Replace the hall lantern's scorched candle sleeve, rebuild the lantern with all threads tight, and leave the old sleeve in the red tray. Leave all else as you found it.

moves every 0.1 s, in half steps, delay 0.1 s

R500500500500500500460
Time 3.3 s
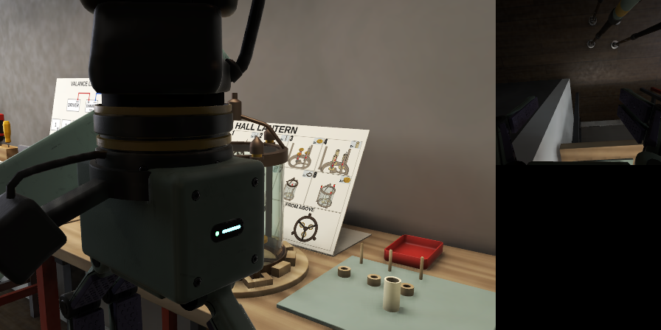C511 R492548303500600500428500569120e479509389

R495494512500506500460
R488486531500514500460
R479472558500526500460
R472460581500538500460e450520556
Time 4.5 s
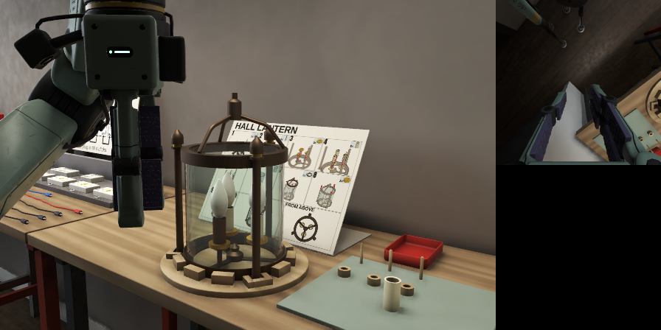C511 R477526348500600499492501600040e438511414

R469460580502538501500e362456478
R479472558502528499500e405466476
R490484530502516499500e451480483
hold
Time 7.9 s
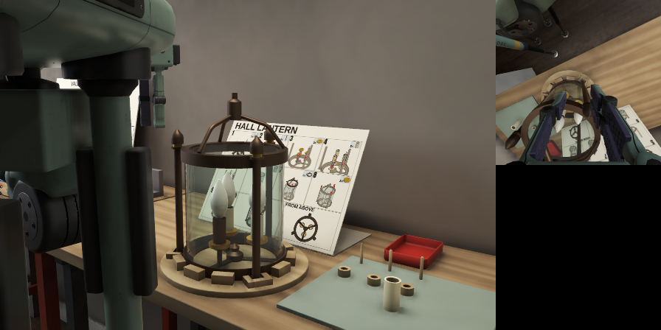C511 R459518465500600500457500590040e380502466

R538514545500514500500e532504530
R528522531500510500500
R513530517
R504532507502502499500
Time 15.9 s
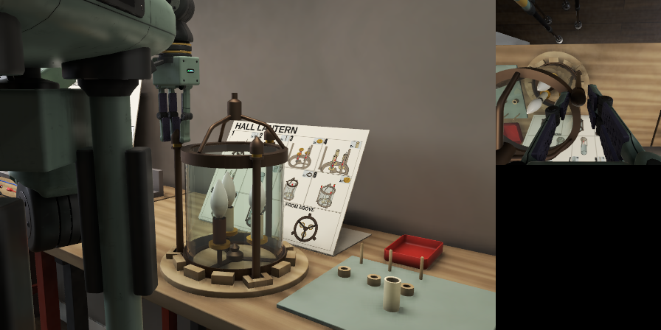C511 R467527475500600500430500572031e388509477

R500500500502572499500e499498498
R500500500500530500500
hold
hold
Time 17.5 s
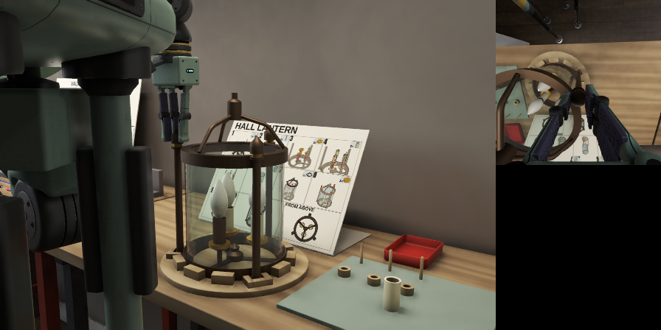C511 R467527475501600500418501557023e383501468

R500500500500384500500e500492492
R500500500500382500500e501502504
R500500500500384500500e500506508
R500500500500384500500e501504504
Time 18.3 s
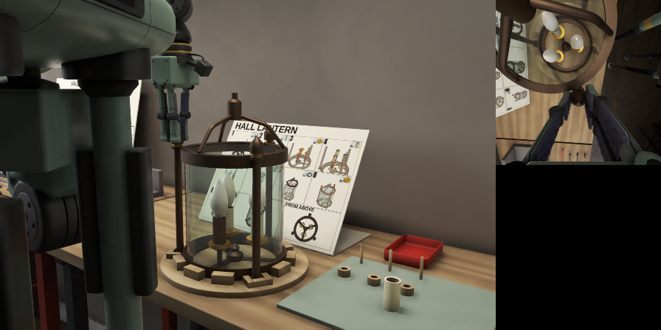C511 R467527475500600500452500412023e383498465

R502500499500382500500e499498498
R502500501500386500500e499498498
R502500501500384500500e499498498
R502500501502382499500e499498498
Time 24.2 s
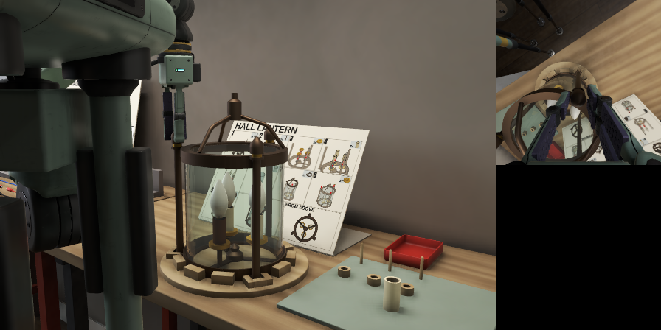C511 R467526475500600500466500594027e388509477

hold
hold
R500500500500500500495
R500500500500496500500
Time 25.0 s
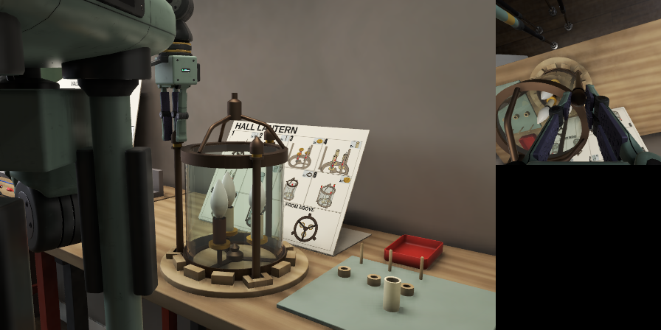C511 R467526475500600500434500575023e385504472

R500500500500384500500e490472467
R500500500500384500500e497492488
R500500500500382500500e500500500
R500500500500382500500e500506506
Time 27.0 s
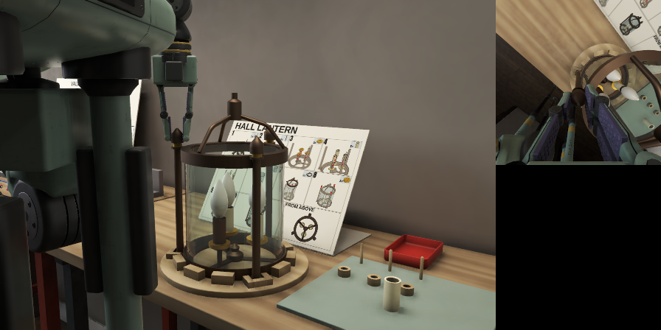C511 R467526475500600500598500520023e383497464

R500500500500384500500e501498498
R500500500500388500500e499490488
R500500500500420500500
R500500500500466500500
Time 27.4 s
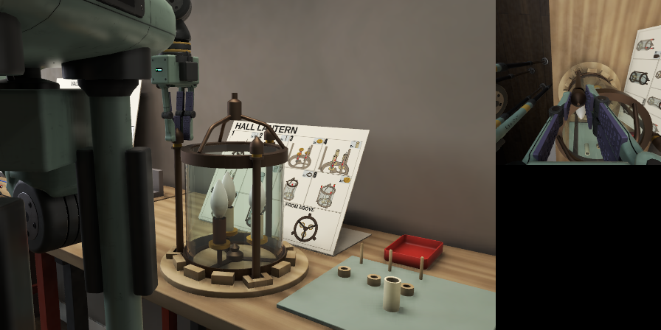C511 R467526475500600500554500584023e382496463

hold
hold
R500500500500500500510
R500500500500500500508
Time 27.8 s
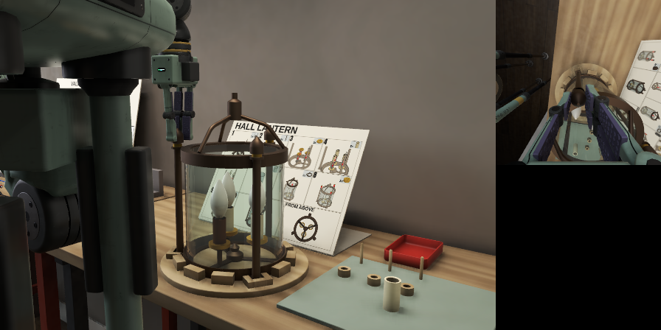C511 R467526475500600500547500588023e382494461

hold
hold
R500500500500504500500
R500500500500538500500e508526533
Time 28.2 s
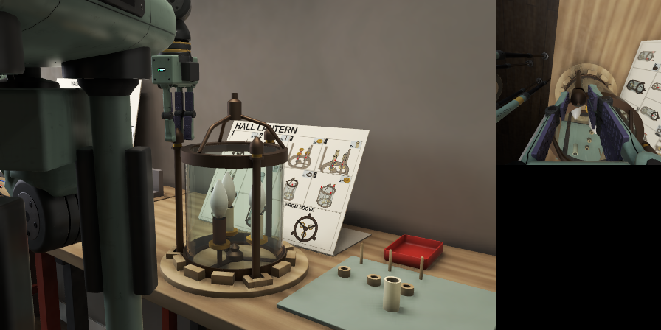C511 R467526475500600500548500588031e382494461

R500500500500582500500
R501502502500608500500
R501502502501614502500e523552558
R502500499501618502500e516528533
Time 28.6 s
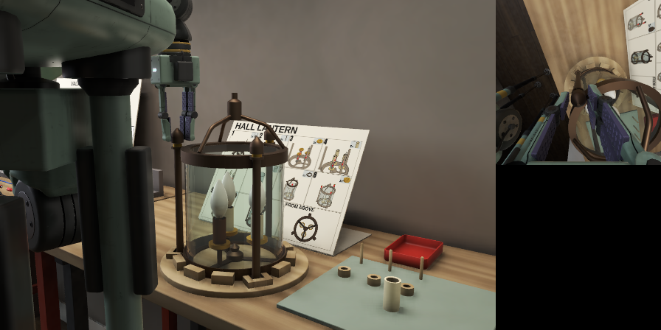C511 R467526475501600500588499547031e384503470

R500500500500616500500e505508509
R499500498500616500500e501502502
R500500500500616500500e501502502
R500500500500618500500e502502501
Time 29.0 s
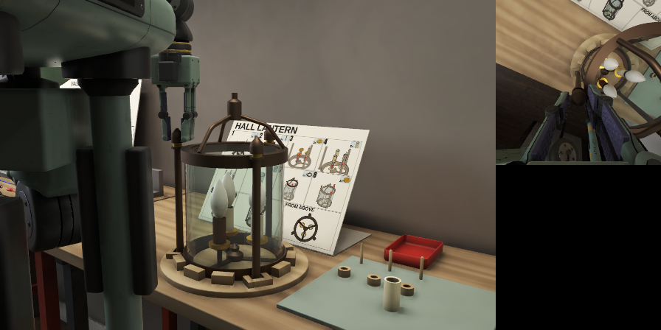C511 R467526475500600500594500466031e386507475

R500500500500618500500e500502500
R500500500500620500500e501502502
R500500500500616500500e506510513
R500500500500616500500e506512513
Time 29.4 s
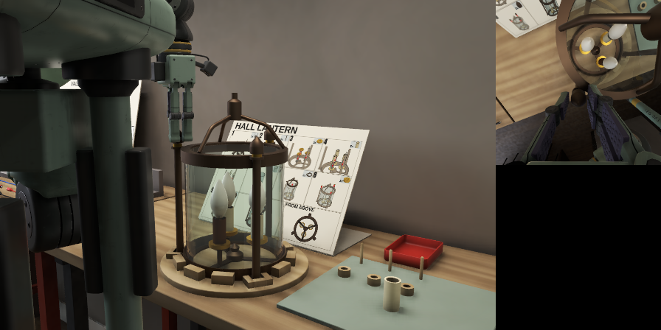C511 R467526475500600500537500407031e387507475

R500500500500616500500e504508507
R500500500500618500500e500502500
R500500500500618500500e500500500
R500500500500616500500e499498498
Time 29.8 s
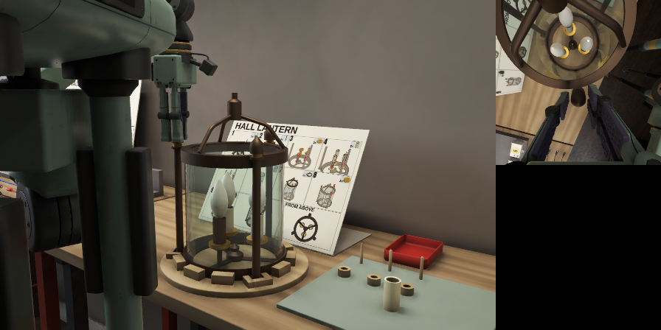C511 R467526475500600500456500410031e388509477

R500500500500618500500e500500500
R500500500500616500500e500500500
R500500500500616500500e500500500
R500500500500618500500e499498498
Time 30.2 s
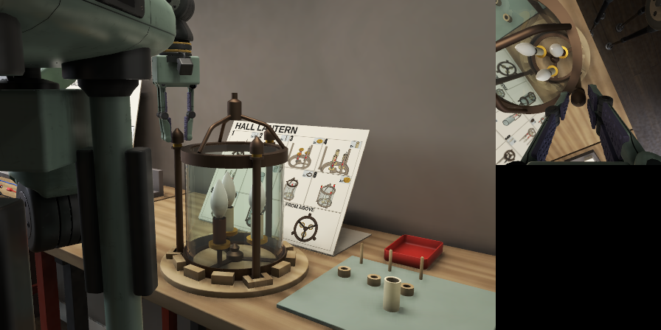C511 R467526475500600500404500472031e388509477

R500500500500616500500e499498498
R500500500500618500500e500498500
R500500500500616500500e500500500
R500500500500616500500e500500500
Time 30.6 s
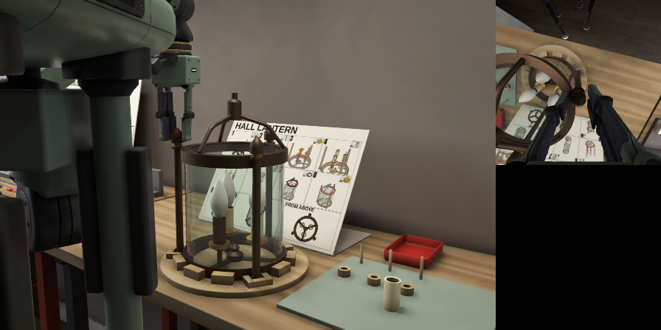C511 R467526475500600500415500553031e388509477

R500500500500612500500e500500500
R500500500500578500500e500498500
R500500500500534500500
hold
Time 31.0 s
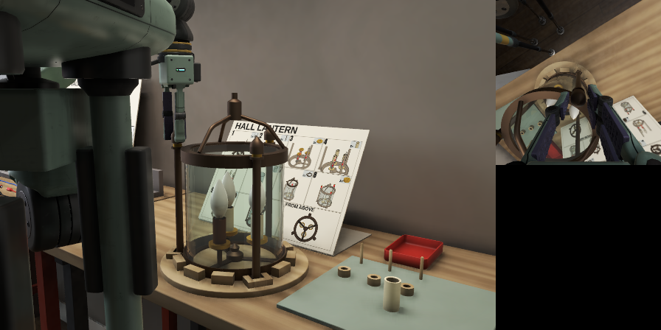C511 R467526475500600500466500594031e388509477

hold
R500500500500500500488
hold
hold
hold
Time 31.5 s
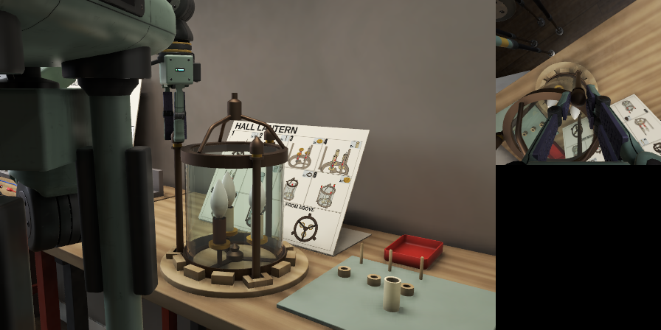C511 R467526475500600500467500594024e388509477

hold
hold
R500500500500482500495
R500500500500440500500e480462460
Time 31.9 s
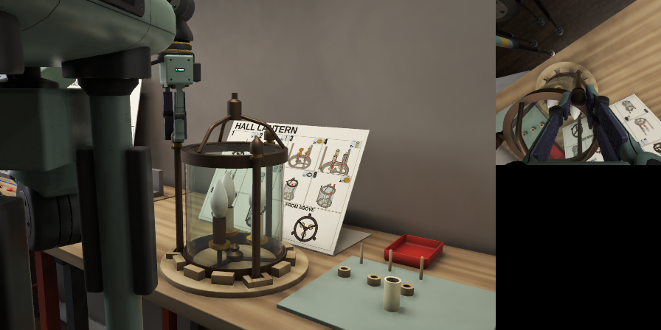C511 R467526475500600500466500594023e388509477

R500500500500402500500
R500500500500386500500
R500500500500382500500e487456450
R500500500500382500500e495480476
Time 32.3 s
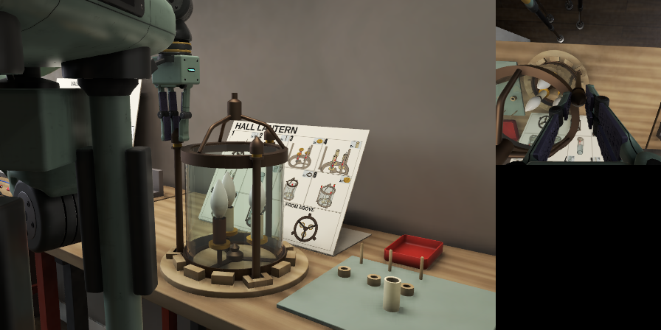C511 R467526475500600500414500551023e383499467

R500500500500384500500e502504506
R500500500500384500500e501508510
R500500500500384500500e502506506
R500500500500384500500e499500498
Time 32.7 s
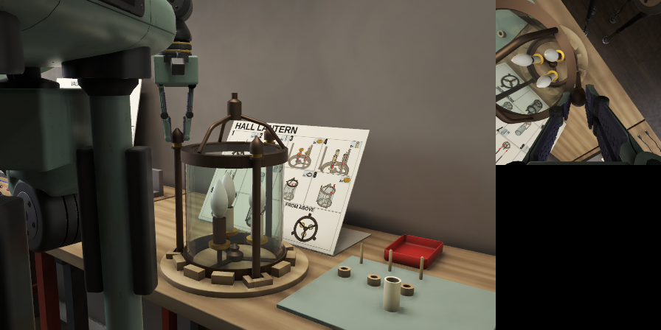C511 R467526475500600500405500470023e383497465

R500500500500384500500e499498498
R500500500500384500500e499498498
R500500500500384500500e499498498
R500500500500384500500e499498496
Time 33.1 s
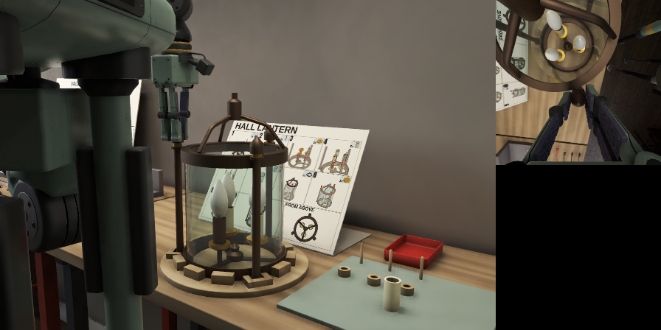C511 R467526475500600500458500409023e383497464

R500500500500382500500e499498496
R500500500500382500500e499504504
R500500500500380500500e500506506
R500500500500382500500e501502504
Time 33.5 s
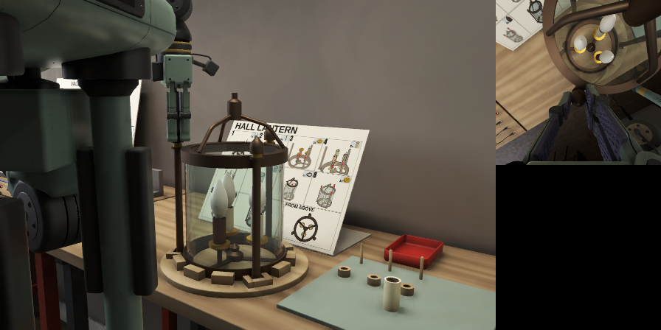C511 R467526475500600500540500408023e383497464

R500500500500384500500e499500498
R500500500500384500500e499498496
R500500500500382500500e499498496
R500500500500384500500e499496498
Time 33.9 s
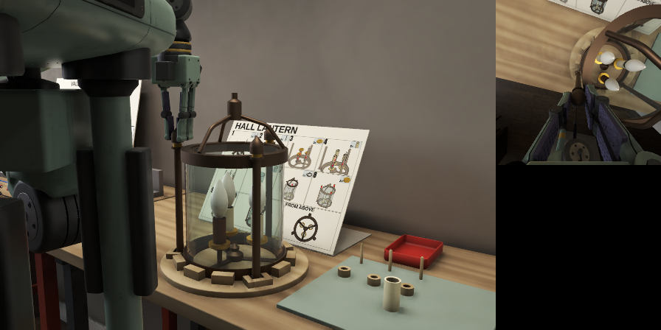C511 R467526475500600500595500467023e383497464

R500500500500382500500e501496498
R500500500500384500500e501498498
R500500500500382500500e501498498
R500500500500382500500e501496496
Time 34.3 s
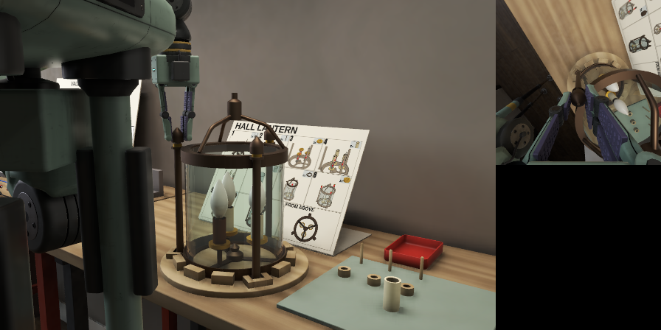C511 R467526475500600500587500549023e383497463

R500500500500400500500e499486484
R500500500500444500500
R500500500500482500500
hold
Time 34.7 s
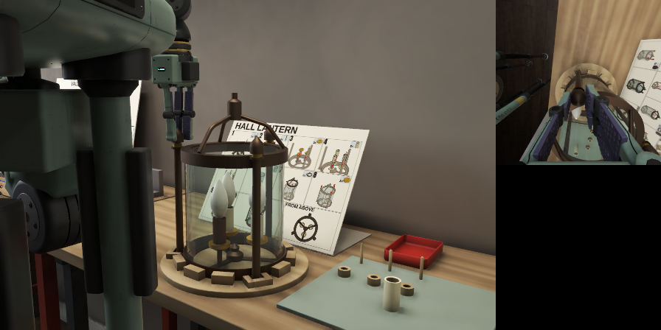C511 R467526475500600500548500588023e382495461

hold
R500500500500500500510
R500500500500500500508
hold
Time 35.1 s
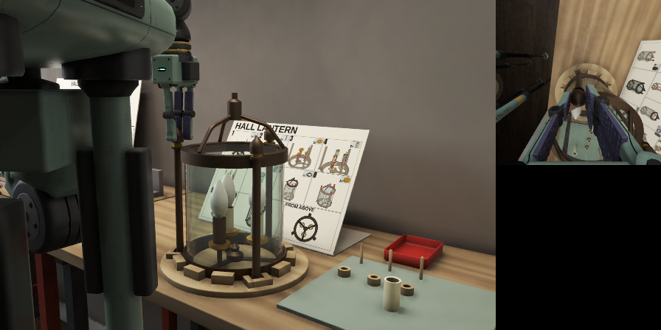C511 R467526475500600500547500588027e382494461

hold
R500500500500518500500
R500500500500562500500
R500500500500598500500e519560572
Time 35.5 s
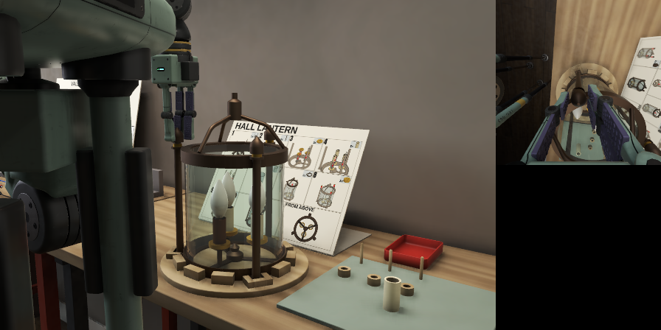C511 R467526475500600500555500584032e382495461

R501500502501616502500
R501502502501616502500e529558564
R500500500500618500500e518532534
R500500500500614500500e505510509
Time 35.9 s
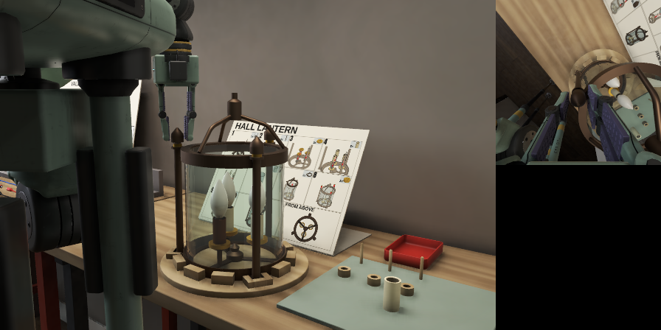C511 R467526475500600500599500517032e387507476

R500500500500616500500e500498500
R500500500500616500500e500498500
R500500500500618500500e500498500
R500500500500616500500e499500498
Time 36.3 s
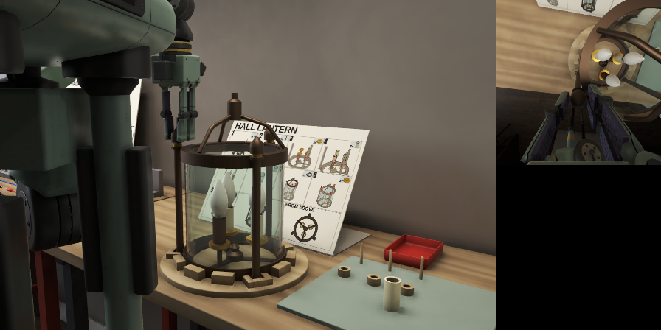C511 R467526475500600500579500439032e388509477

R500500500500618500500e499500498
R500500500500616500500e499498498
R500500500502620499500e500498500
R500500500502616499500e500500500
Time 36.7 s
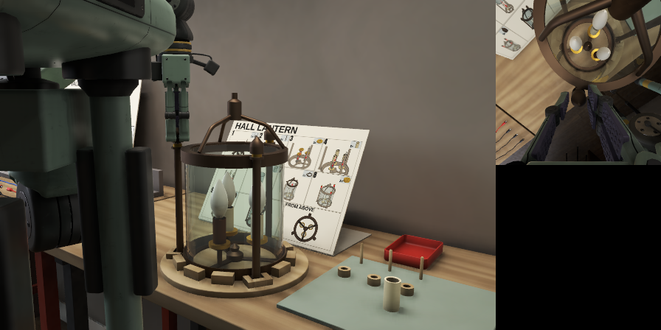C511 R467526475500600500508500400032e388509477

R500500500500618500500e500500500
R500500500500616500500e500500500
R500500500500614500500e500500500
R500500500500616500500e500500500
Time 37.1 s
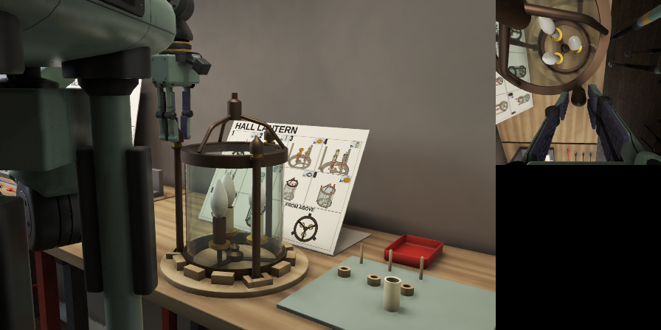C511 R467526475501600500430501428032e388509477

R500500500501616502500e500500500
R500500500501618502500e499498498
R500500500500618500500e499498498
R500500500500600500500e498500499
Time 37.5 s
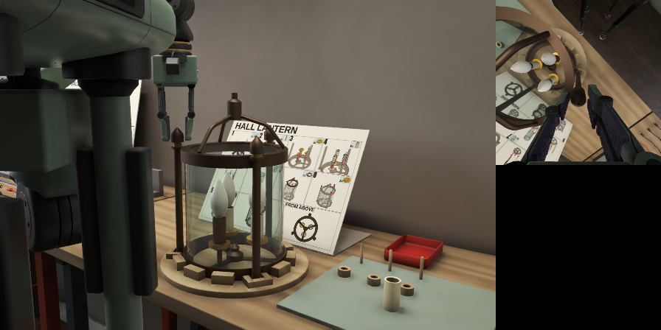C511 R467526475500600500400500504032e388509477

R500500500500556500500
hold
hold
hold
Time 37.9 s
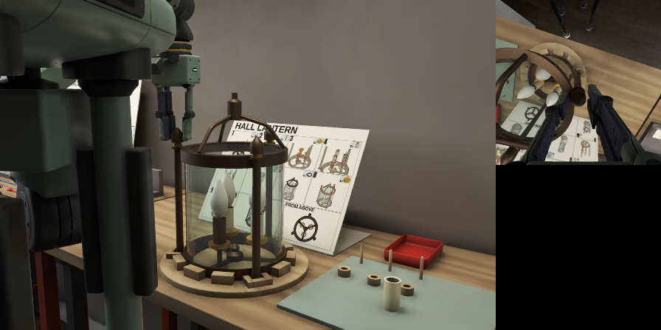C511 R467526475500600500408500538032e388509477

R500500500500500500488
hold
hold
hold
hold
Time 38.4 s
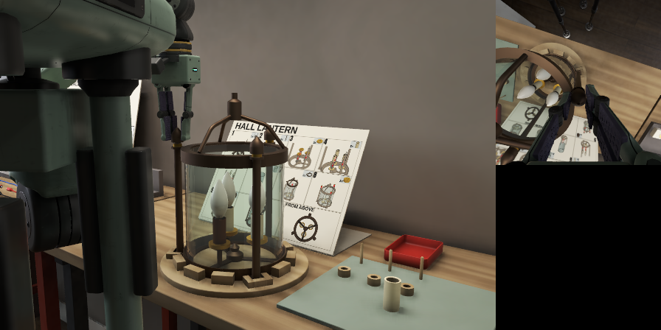C511 R467526475500600500408500538024e388509477

R500500500500500500495
R500500500500482500500e491484484
R500500500500440500500
R499500498500402500500
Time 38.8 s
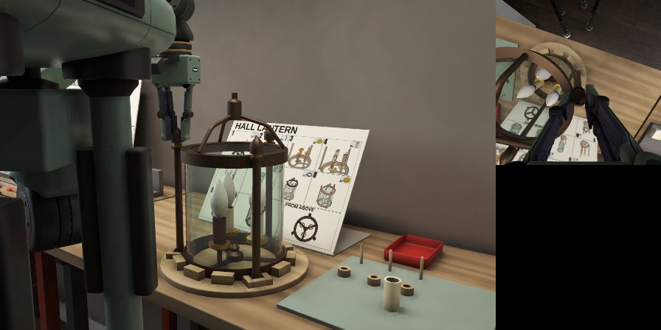C511 R467526475500600500406500534023e388508476

R500500500500384500500
R500500500500384500500e487456450
R500500500500384500500e497490488
R500500500500384500500e502506508
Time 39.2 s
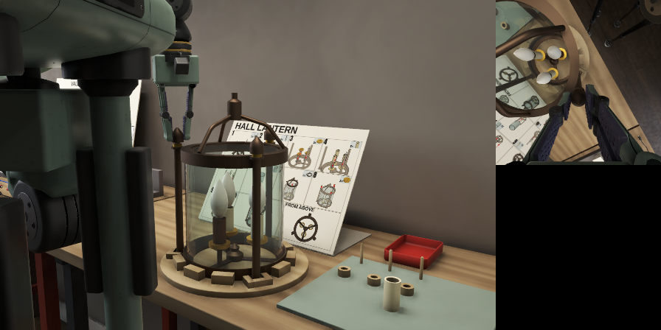C511 R467526475500600500408500460023e383497464

R500500500500382500500e502504506
R500500500500380500500e499498498
R500500500500382500500e499496498
R500500500500384500500e499498498
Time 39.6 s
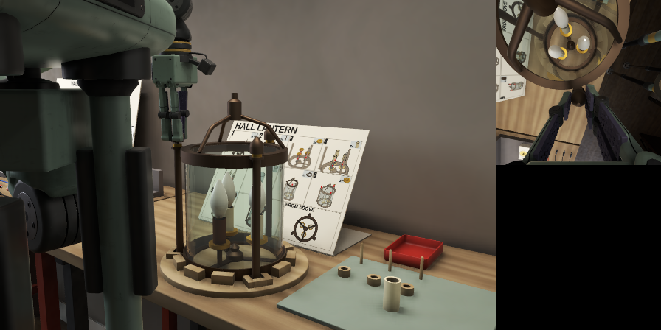C511 R467526475500600500468500405023e383497465

R500500500500382500500e499498498
R500500500500384500500e499498496
R502500499500384500500e499498496
R502500499500384500500e499498498
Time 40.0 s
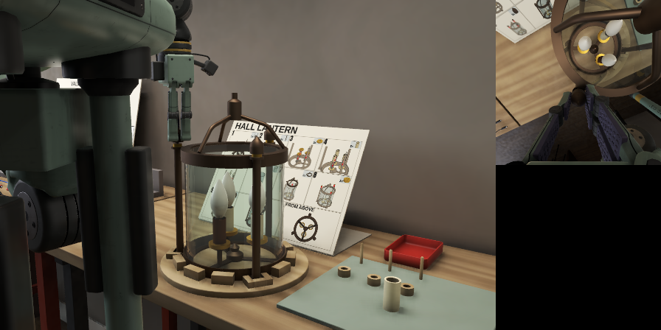C511 R467526475500600500549500413023e383497464

R500500500500382500500e500504506
R500500500500380500500e500506506
R500500500500384500500e501502502
R500500500500384500500e499500498
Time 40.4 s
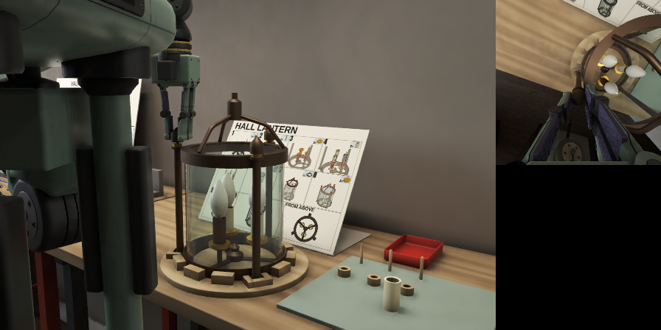C511 R467526475500600500598500479023e383497464

R501500502502384499500e499498496
R500500500500382500500e499498496
R500500500500382500500e499496496
R500500500500402500500e497486484
